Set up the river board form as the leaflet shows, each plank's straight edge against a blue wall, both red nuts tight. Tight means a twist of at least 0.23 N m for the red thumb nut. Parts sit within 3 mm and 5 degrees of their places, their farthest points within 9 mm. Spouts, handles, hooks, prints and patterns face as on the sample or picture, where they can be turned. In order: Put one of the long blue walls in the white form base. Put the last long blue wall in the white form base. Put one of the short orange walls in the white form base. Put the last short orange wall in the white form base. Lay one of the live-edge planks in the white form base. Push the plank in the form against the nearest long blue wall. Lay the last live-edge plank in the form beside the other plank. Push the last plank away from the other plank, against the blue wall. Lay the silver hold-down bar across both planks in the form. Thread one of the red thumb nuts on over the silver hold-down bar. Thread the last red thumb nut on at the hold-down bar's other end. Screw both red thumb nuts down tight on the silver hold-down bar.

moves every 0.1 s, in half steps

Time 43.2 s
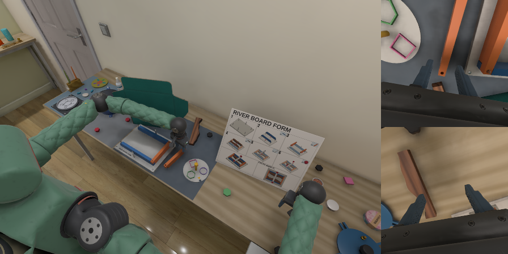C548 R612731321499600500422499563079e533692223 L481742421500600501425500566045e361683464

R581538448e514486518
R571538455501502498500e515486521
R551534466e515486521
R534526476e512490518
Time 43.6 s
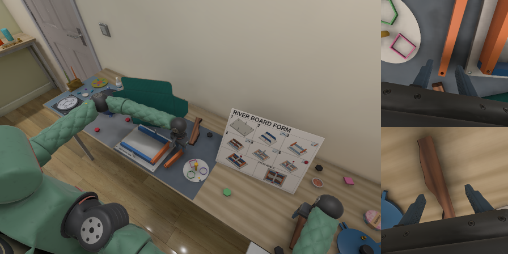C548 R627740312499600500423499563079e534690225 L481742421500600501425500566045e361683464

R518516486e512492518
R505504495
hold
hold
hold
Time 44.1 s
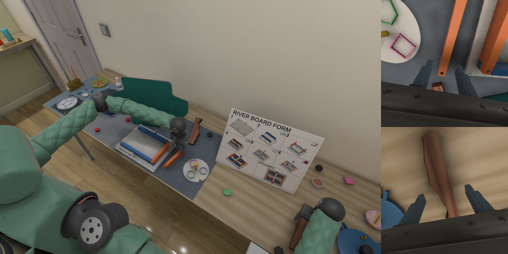C548 R629742311500600500423500563079e534690225 L481742421500600501425500566045e361683464

hold
R494496500 L496496499
hold
hold
hold
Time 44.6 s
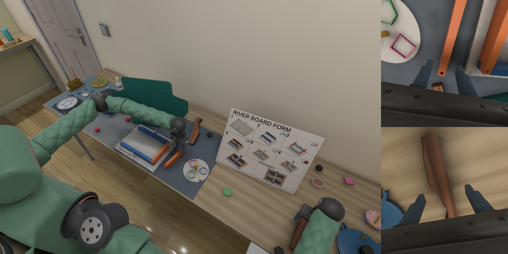C548 R628742311500600500423500563079e534690225 L480742421500600501425500566045e361683464

L485502486
L472510474
L471528471
R496494499 L477544479
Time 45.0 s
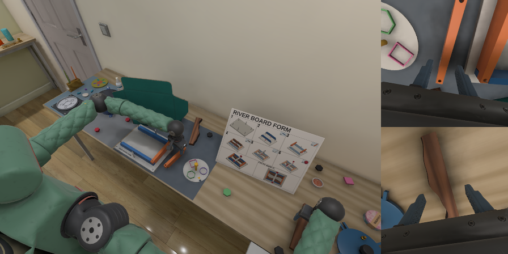C548 R628742311500600500423500563079e534690225 L477745417500600501425500566045e359685465

L485546487
L493534496500500500460
L499518498500502500460
L499506498500500500460
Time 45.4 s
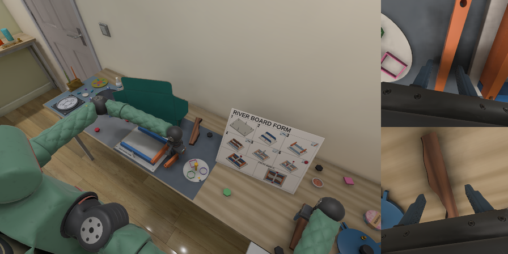C548 R628742312500600500423500563079e534690225 L475753416500600501425500566038e358690465

L496500499500500500461
hold
hold
hold
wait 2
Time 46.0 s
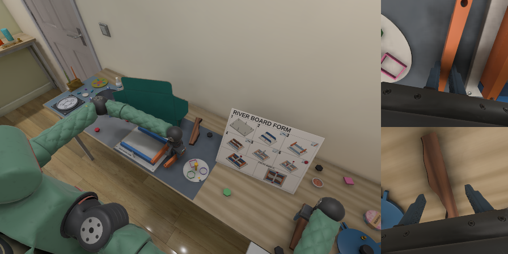C548 R628741311500600500423500563079e534690225 L475754416500600500425500566017e358690465

L498482499
L496462499
L489442501
L479426509500498500500
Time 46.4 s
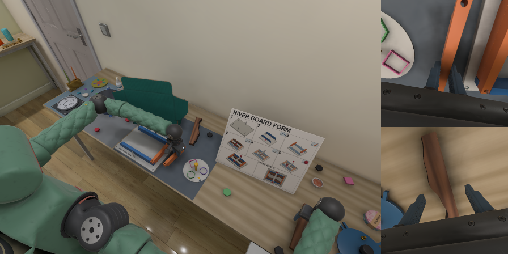C548 R628742312500600500423500563079e534690225 L475749416500600501425500566017e357686466

L457420521
L438426530500496500500
L424434541
L417444543500496500500
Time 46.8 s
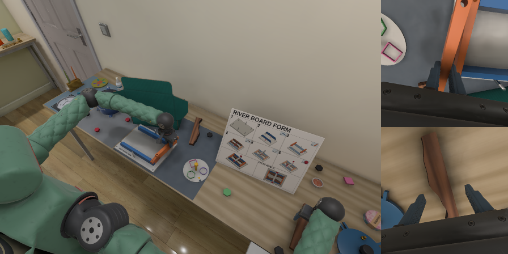C548 R628741312500600500423500563079e534690225 L462731423500600501423500564017e344678471

L415456545500496500500
L412466546499496502500
L408476549499494502500
L407488551
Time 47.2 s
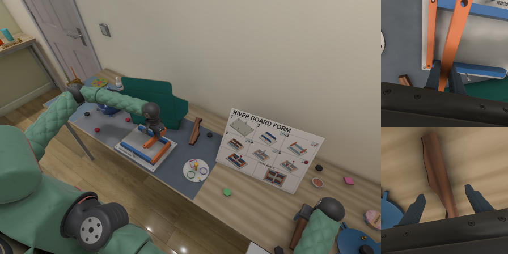C548 R628741311500600500423500563079e534690225 L446725432500600501422500562017e323675475

L407496551500496500500
L405496552500494500500e403500504
L405496552500494500500e402498500
L408498549499496502500e412500496
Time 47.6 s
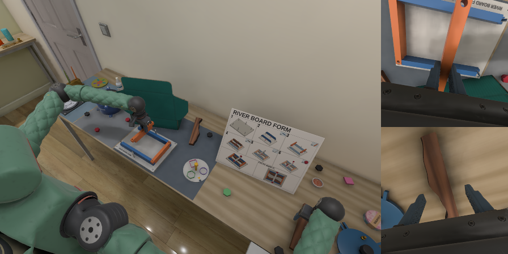C548 R628741312500600500423500563079e534690225 L423724445501600501419500558017e300674476

L405502550499496502500e409508491
L410508548500496500500e412508488
L419518544500496500500
L437530534500496500500
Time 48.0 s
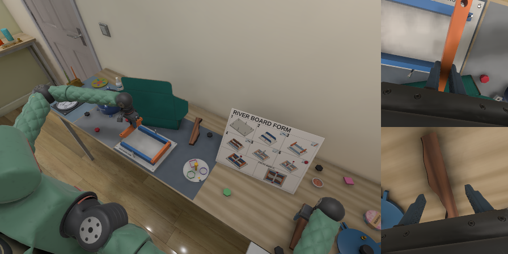C548 R628741311500600500423500563079e534691225 L404727455500600501417500556017e278676473

L454530525
L471522515500498500500
L484510506
hold
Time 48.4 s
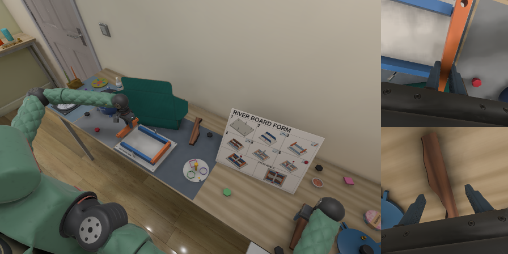C548 R628742311500600500423500563079e534690226 L397732459500600500416500555017e271679471

hold
hold
L498516499
L498534501
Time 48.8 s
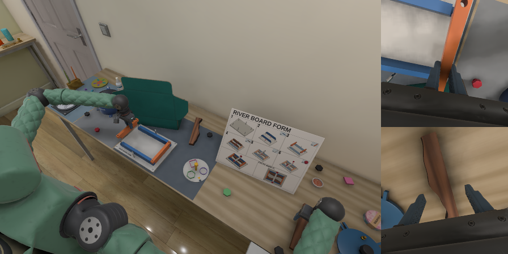C548 R628742311500600500423500563079e534690226 L397735459500600501416500555017e270679471

L498544501
L496542499
L496534499
L496522499
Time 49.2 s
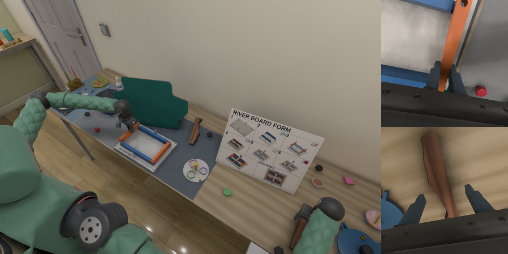C548 R628742312500600500423500563079e534690226 L397743460500600500416500555017e270684471

L496518499
L496516499
L496510499
hold
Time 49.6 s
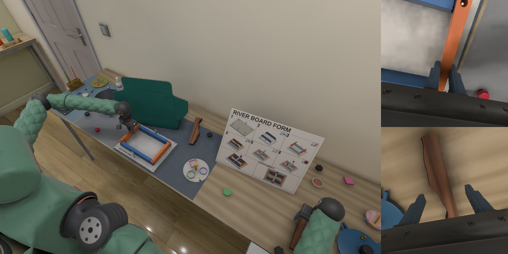C548 R628742311500600500423500563079e534690226 L397747460500600501416500555017e270687470

hold
hold
L496510499
L496520499e514506502
L498516499
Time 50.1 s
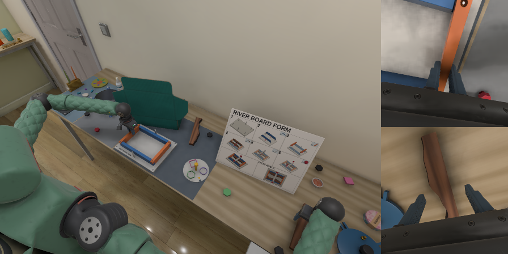C548 R628742311500600500423500563079e534690226 L397749460500600500416500555017e270687470

hold
hold
hold
R500512492500498500500 L496500499500500500519
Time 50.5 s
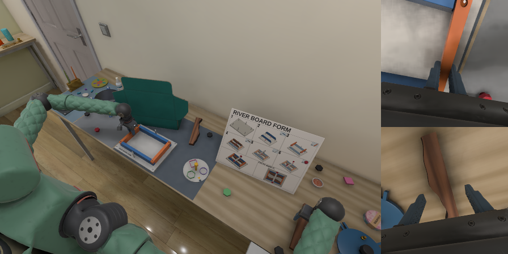C548 R628742311500600500423500563079e534690226 L397750460500600500416500555017e270687470

R504530485500494500500
R505548481500492500500e504504507
R504556485500494500500e506504510 L498498499
R501546490500496500500
